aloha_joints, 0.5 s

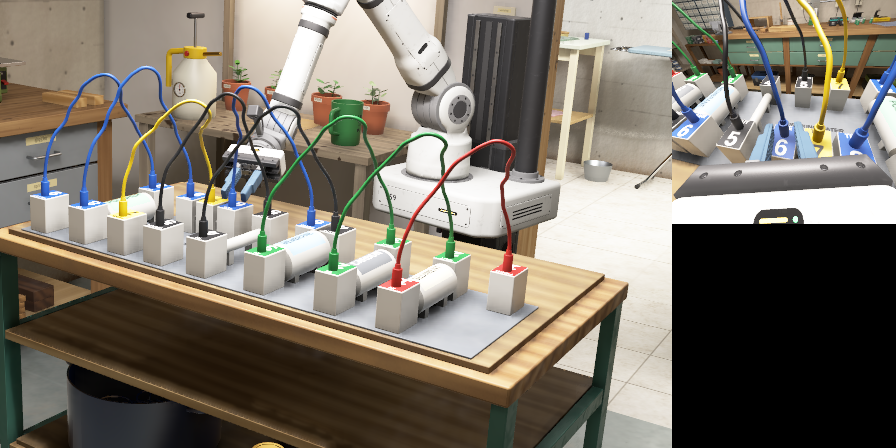R joints 15 35 124 -47 -51 -164, 664 -27 965, 84 37 -40, 41 -91 1, 28. Torso joints 512. Base. Camera 1876 1263 1424, -73 -63 -28, -66 75 6
[0.259, 0.618, 2.156, -0.829, -0.890, -2.863, 0.26, 0.512, 0.000, 0.000, 0.000]

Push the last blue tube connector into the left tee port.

[0.392, 0.391, 2.335, -1.008, -0.900, -2.774, 0.55, 0.512, 0.000, 0.000, 0.000]
